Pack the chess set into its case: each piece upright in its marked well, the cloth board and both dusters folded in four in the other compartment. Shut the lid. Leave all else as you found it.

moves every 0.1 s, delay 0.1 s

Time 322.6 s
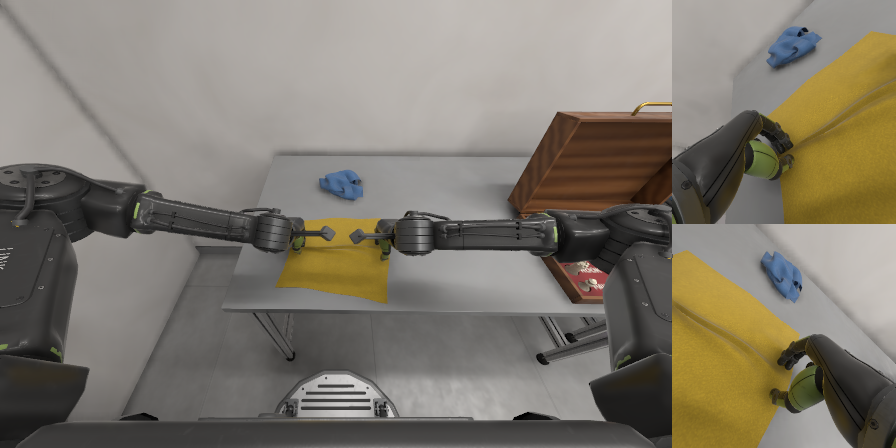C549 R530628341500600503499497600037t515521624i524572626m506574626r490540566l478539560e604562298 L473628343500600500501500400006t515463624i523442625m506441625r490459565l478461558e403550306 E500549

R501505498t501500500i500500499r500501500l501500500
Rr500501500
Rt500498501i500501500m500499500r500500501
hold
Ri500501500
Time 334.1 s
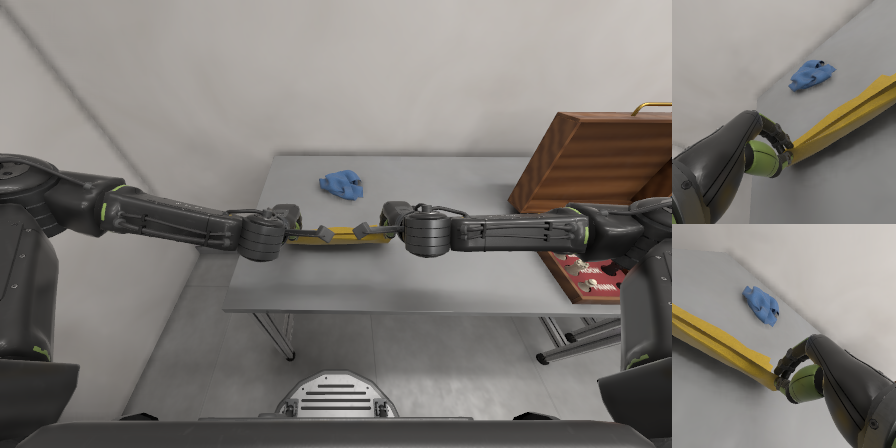C549 R531612342500598521500479598000t516540623i523554625m507553625r490543556l478542551e606558296 L472613342500598521501521402000t516457623i523444625m506445624r490457556l478458551e400546303 E500549

R500510486502500500500 L500508486502500500500
R500510487502500500500 L500508487502500500500
R500511487502500500500 L499510488502500500500
R500511488502500499500 L500511487502501500500
R500511487502500499500 L500511487502500500500
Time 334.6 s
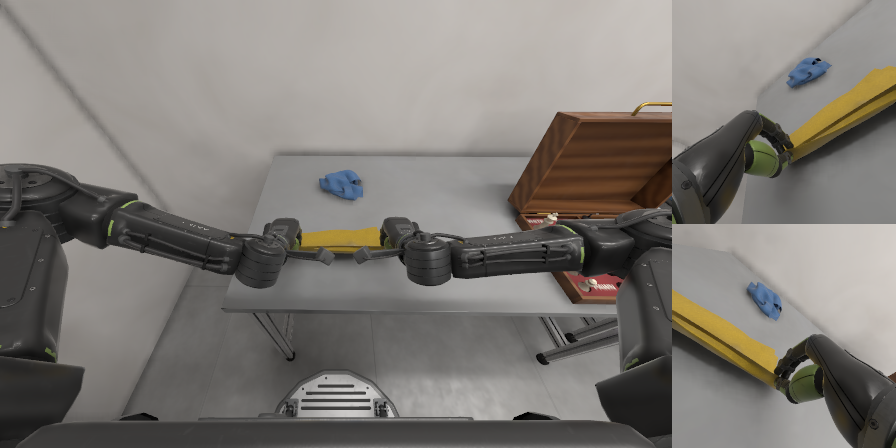C549 R531618335499597524500476597000t516540623i523554625m507553625r490543556l478542551e606562295 L472618335500597524501524403000t516457623i523444625m506445624r490457556l478458551e401551304 E500549

R500511487502500500500 L500511487502500500500
R500511487502500500500 L500510487503500500500e504509503
R500510487503499500500 L499510487
R500508489 L499508489502500500500
R501506492502500500500 L500506492502500500500
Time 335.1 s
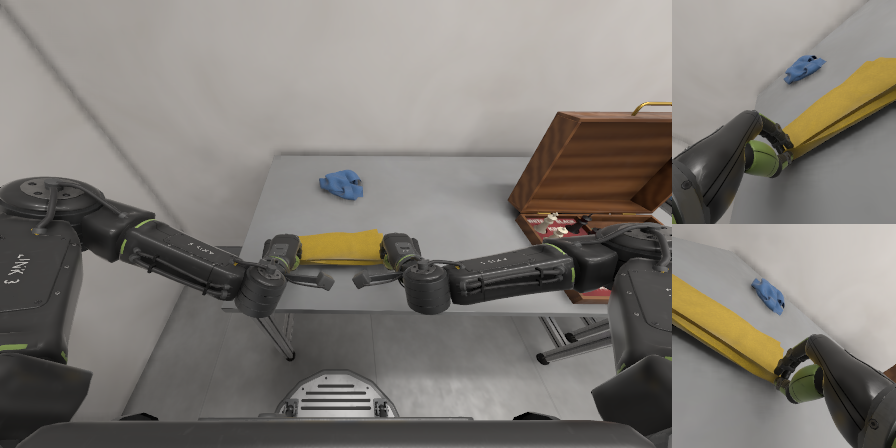C549 R531624329499596529499471596000t516540623i523554625m507553625r490543556l478542551e606568294 L472624329500596528501528404000t516457623i523444625m506445624r490457556l478458551e403557305 E500549

R500502496 L500503496
R500501498
L499499499
hold
R500499499
R500499498 L499500498
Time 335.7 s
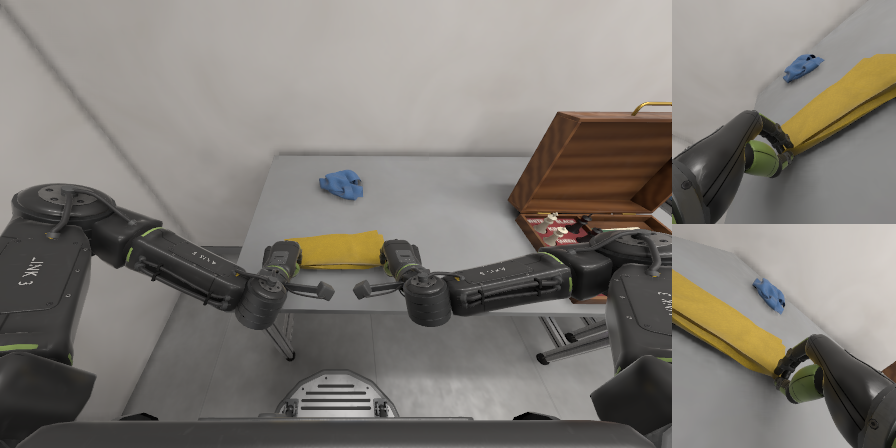C549 R531626328499595530500470595000t516540623i523554625m507553625r490543556l478542551e606569294 L472625327500596530501530404000t516457623i523444625m506445624r490457556l478458551e403558306 E500549

R500500497 L499501497
R500502495 L499501495
R500502494e499500501 L500501494
R500501495t501513495i499493497m498494497r499500502l501499501 L500501495t500489496i499508498m500506498r500501502l500501501
R500499497499500500500t500502499i500500499m499502499r500497504l500499503 L500500497499500500500t499501500i500501499m500499500r500501504l501502506
